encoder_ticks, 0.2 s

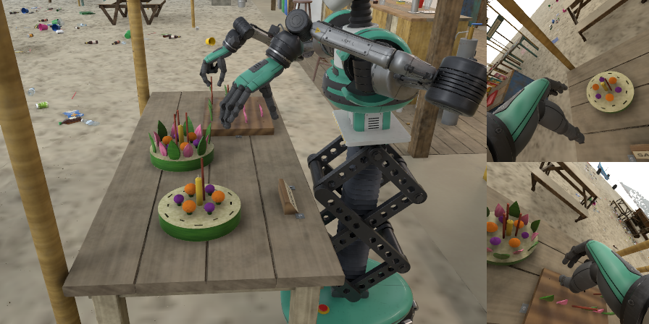R joints 61 57 -45 122 49 -90 53, 501 -209 186, 2 -1 -100, 100 -5 2, 23, tips 15 28 124, 23 66 125, 6 66 125, -10 40 66, -21 39 59. L joints 83 113 -51 136 86 -79 47, 350 399 281, -1 1 -100, -94 -34 0, 96, tips 15 12 123, 21 -106 124, 4 -106 125, -13 -107 122, -28 -104 102. Torso joints 258. Base. Camera 326 1273 612, 4 -89 -45, -100 -5 0
2745,2696,1536,3442,2608,1022,2648,23,15,28,124,23,66,125,6,66,125,-10,40,66,-21,39,59,2990,3337,1463,3595,3027,1154,2580,96,15,12,123,21,-106,124,4,-106,125,-13,-107,122,-28,-104,102,258,0,0,2048

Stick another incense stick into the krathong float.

2747,2692,1534,3443,2605,1016,2650,23,15,28,124,23,66,125,6,66,125,-10,40,66,-21,39,60,2992,3343,1458,3594,3029,1160,2576,96,15,12,123,21,-106,124,4,-106,125,-13,-107,122,-28,-104,102,258,-3,-37,2003
